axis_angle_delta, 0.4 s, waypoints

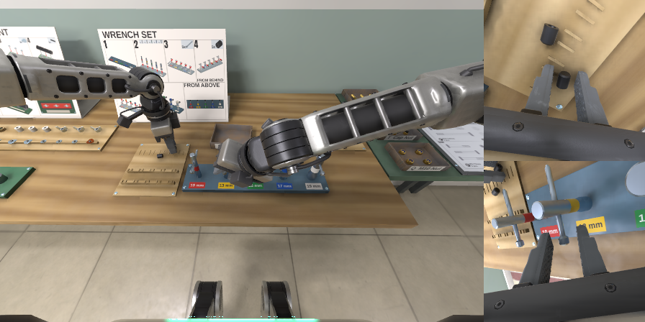R 371 41 81, 34 50 -80, -1 -85 -53, 28. L 521 227 20, 0 1 -100, 95 32 0, 25. Base. Head 0 50. Camera 117 0 426, 64 0 -77, 0 -100 0

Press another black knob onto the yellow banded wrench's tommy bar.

right position: 0.0 0.0 0.0; gripper: 0.0
left position: 0.0 0.0 0.0; gripper: 0.0
base: 0.0 0.0 0.0
